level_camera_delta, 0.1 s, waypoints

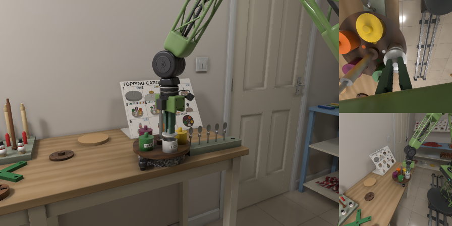R 0 258 769, 0 100 -1, 61 -1 -79, 13. Base. Camera 376, 0 23 97, 100 0 0

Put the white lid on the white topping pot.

R500514500500500500487 B500501500
